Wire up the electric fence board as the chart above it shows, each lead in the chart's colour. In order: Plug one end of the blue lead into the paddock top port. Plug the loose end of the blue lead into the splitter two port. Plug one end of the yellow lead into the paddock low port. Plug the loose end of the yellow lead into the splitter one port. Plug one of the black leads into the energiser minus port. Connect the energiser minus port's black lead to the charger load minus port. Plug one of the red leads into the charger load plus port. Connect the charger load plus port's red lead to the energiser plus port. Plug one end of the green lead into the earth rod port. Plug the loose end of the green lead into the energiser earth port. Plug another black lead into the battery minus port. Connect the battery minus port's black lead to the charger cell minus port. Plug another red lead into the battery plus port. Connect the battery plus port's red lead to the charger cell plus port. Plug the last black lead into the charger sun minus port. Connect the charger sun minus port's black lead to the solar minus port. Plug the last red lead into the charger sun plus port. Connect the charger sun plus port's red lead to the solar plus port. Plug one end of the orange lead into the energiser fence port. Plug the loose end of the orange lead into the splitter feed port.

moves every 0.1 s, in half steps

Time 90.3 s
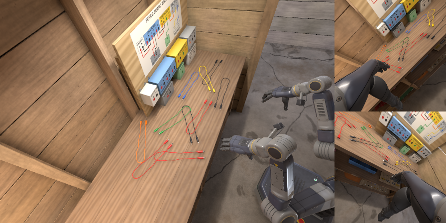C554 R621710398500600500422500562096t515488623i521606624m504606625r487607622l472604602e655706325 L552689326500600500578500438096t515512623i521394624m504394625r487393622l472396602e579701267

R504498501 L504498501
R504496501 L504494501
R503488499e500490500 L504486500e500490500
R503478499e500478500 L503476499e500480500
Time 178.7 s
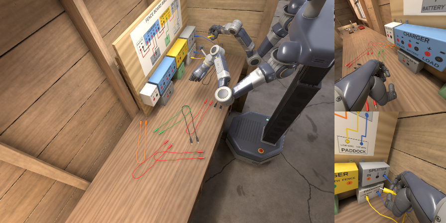C554 R552692552452585520483468593001t518534606i519557608m506545563r490543556l478542551e627722512 L514713472468590529568500573010t517471606i518434608m506456574r490460566l479461560e552688402

R499496519510532502500
R499516530511538500500
R496534542513546499500
R493544549513550499500
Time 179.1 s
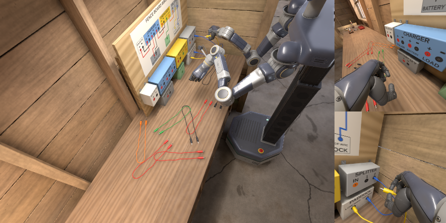C554 R551697560461583541511460591001t518534606i519557608m506545563r490543556l478542551e625720511 L514713472468590529568500573010t517471606i518434608m506456574r490460566l479461560e552688402

R478552556514550497500
R461556560514546497500
R444552553510532497500t501506497i501494497
R435542543505518498500t501507496i501493496
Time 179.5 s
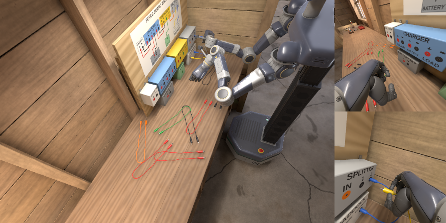C554 R542708573478579557536452580001t518534606i519557608m506545563r490543556l478542551e617714513 L514714472468590529568500573010t517471606i518434608m506456574r490460566l479461560e552688402

R444528531503508499500t501508496i501492495
R457518521500504500500t501509496i502491495
R472510515t501511495i502490494
R485504509t501512494i502489494
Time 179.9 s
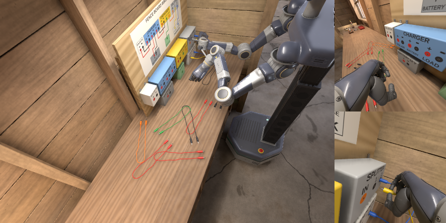C554 R533712577480579559538451579001t518535606i518556608m506545563r490543556l478542551e609706516 L514714472468590529568500573010t517471606i518434608m506456574r490460566l479461560e552688402

R494502504t501510495i502490495
Rt501506497i501494497
Rt501505498i501495498
hold
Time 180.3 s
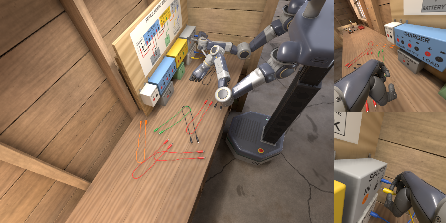C554 R532712577480579558538451579001t518534606i518557608m506545563r490543556l478542551e608705516 L514714472468590529568500573010t517471606i518434608m506456574r490460566l479461560e552688402

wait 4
R504498501
hold
hold
hold
R497498501497510497500
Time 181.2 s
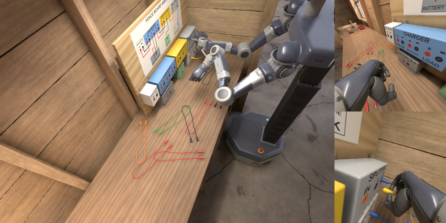C554 R532712578480579558538451579001t518534606i519557609m506545563r490543556l478542551e608706516 L514714472468590529568500573010t517471606i518434608m506456574r490460566l479461560e552688402

R493496501496516494500
R490494503498510495500i501494496
R491498505i501494497
R495498507
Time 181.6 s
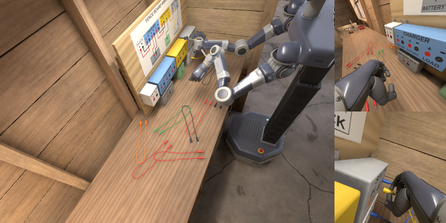C554 R530712578487580558542451577001t518534606i518557608m506545563r490543556l478542551e603698517 L514714472468590529568500573010t517471606i518434608m506456574r490460566l479461560e552688402

R496496505
R496498505
R496498505
R499498504
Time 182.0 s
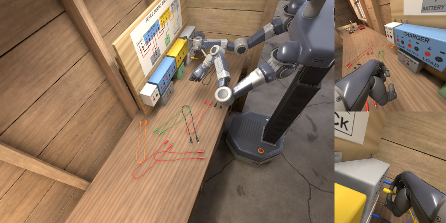C554 R529711579487580558542451577001t518534606i518557608m506545563r490543556l478542551e602696517 L514713472468590529568500573010t517471606i518434608m506456574r490460566l479461560e552688402

Rt501507497i501493496
Rt501508496i502492495
Rt501509496i502491495
Rt502510495i502490494
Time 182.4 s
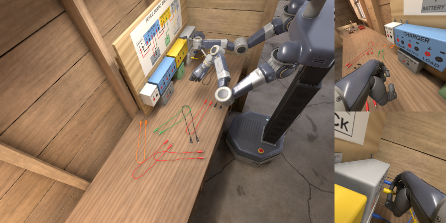C554 R529711579487580558542451577001t518535606i519556608m506545563r490543556l478542551e601696517 L514713472468590529568500573010t517471606i518434608m506456574r490460566l479461560e552688402

Rt502511495i502489494
R499500502t503515492i503486491m500500501l500500501
R495500502t504524484i505478483r500500501
R488500504t505528479i505474477
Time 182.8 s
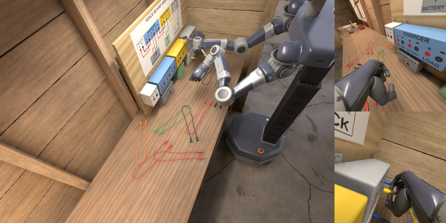C554 R528712579487580558542451577000t517535606i519556608m506545563r490543556l478542551e601695517 L514713472468590529568500573010t517471606i518434608m506456574r490460566l479461560e552688402

R483500504t506528479
R482498501t505529479i507473477m500500499r499501499
R480498503
R477498504t506527480
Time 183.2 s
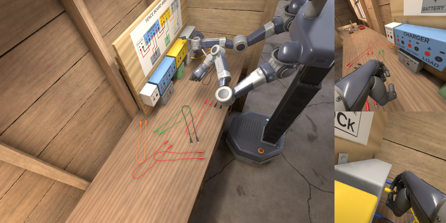C554 R526712580487580558542451576000t515538605i518558608m506545563r490543556l478542551e598690518 L515713472468590529568500573010t517471606i518434608m506456574r490460566l479461560e552688402

hold
R487498499
R488498497
R490498498
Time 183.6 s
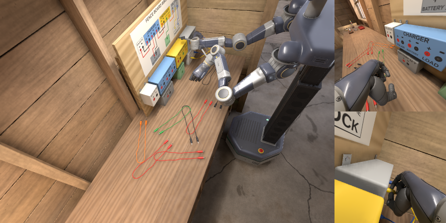C554 R525712580487580558543451576000t515539605i518559608m506545563r489543556l478542551e597687518 L514713472468590529568500573010t517471606i518434608m506456574r490460566l479461560e552688402

R500496500
R508496501
R513494501
R515494500
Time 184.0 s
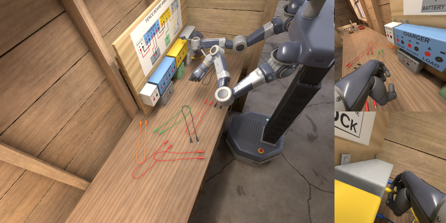C554 R525712580486580558542452577000t516538605i518559608m506545563r489543556l478542551e599692518 L513714472468590529568500573010t517471606i518434608m506456574r490460566l479461560e552688402

R513494499
Rt505526478l500500499
R512494498
hold
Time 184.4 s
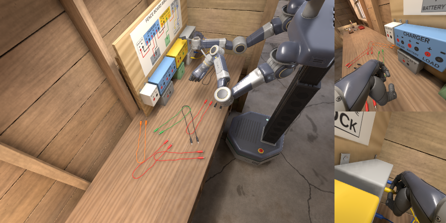C554 R526712580486580558541451577000t517538606i518558608m506545563r489543556l478542551e600693518 L514714472468590529568500573010t517471606i518434608m506456574r490460566l479461560e552688402

hold
hold
hold
hold
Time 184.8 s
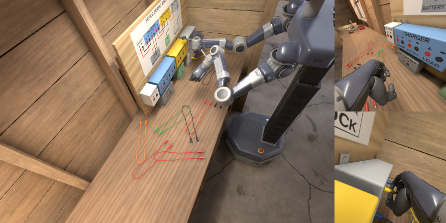C554 R526712580487580558541451577000t516538606i518558608m506545563r489543556l478542550e600694518 L514714472468590529568500573010t517471606i518434608m506456574r490460566l479461560e552688402

hold
R506496500500500500500
hold
hold
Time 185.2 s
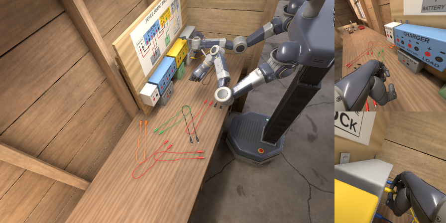C554 R526712580487581558540451577000t516538606i518559608m506545563r489543556l478542550e600693518 L514714472468590529568500573010t517471606i518434608m506456574r490460566l479461560e552688402

hold
R504498500500500500500
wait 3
R504498500
hold
